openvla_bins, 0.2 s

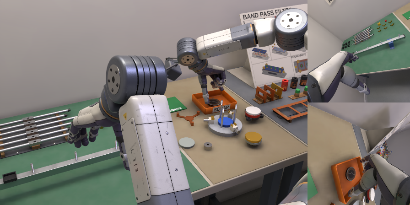R 221 -30 1286, 32 91 27, 58 -41 71, 71, tips 15 -12 123, 15 105 123, 7 44 74, -10 40 66, -22 39 59. L -89 92 684, 1 86 50, 72 35 -61, 96, tips 15 12 123, 21 -106 124, 4 -106 125, -13 -107 122, -28 -104 102. Base. Camera 665, -1 -86 -50

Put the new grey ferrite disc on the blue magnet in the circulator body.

126 115 115 128 124 128 124 128 142 127 128 113 125 128 128 128 128 128 128 128 128 128 128 128 128 128 128 128 255 128 128 128 128 128 128 128 128 128 128 128 128 128 128 128 128 128 128
